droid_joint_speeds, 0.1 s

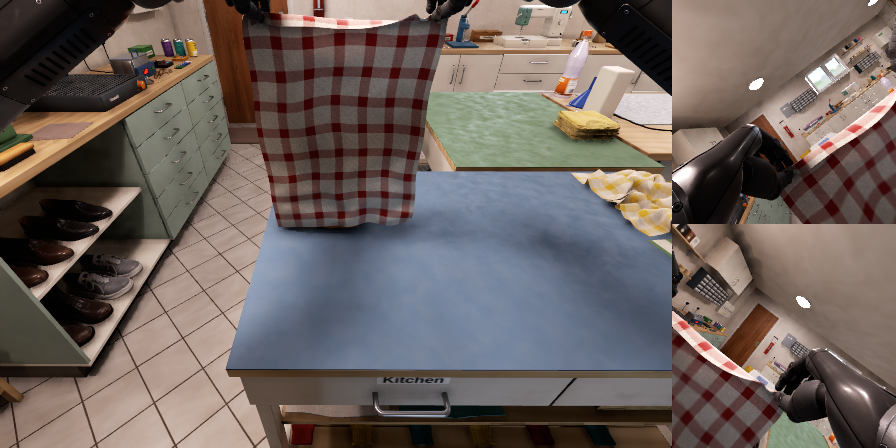R joints 114 34 -72 78 51 -52 42, 696 -150 1293, 70 15 -70, 69 14 71, 0, tips 16 44 122, 21 57 125, 4 55 124, -13 52 122, -28 54 109. L joints 113 29 -70 77 47 -55 44, 697 112 1292, 70 -15 -70, -69 15 -71, 0, tips 16 -43 122, 21 -56 125, 4 -57 124, -12 -52 122, -27 -54 109. Torso joints 230. Base. Head 0 32. Camera 136 0 1331, 79 0 -61, 0 -100 0

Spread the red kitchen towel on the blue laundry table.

[-0.03, 0.17, 0.02, 0.37, 0.03, -0.23, 0.13, 1.00, 0.000, 0.000, 0.000, 0.000, 0.000, 0.000, 0.000, 0.000, 0.000, 0.000, 0.000, 0.000, 0.000, 0.000, 0.000, -0.03, 0.15, 0.01, 0.38, 0.01, -0.23, 0.13, 1.00, 0.000, 0.000, 0.000, 0.000, 0.000, 0.000, 0.000, 0.000, 0.000, 0.000, 0.000, 0.000, 0.000, 0.000, 0.000, 0.000, 0.000, 0.000, 0.00, 0.00, 0.00]
